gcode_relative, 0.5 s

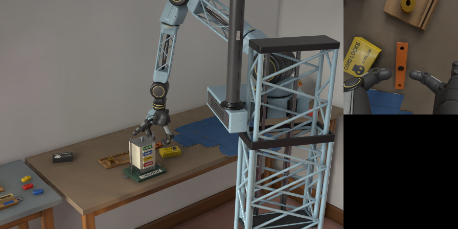R 486 381 26, 4 4 -100, 78 62 6, 40, tips 0 -33 157, 30 125 157, 0 30 160, -30 125 157. Base. Camera -1707 788 1078, 90 -20 -38, -21 -98 0

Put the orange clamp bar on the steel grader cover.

G91 G1 X1.2 Y-0.8 Z-16.3 A0.0 B0.0 C-0.2 S40.2
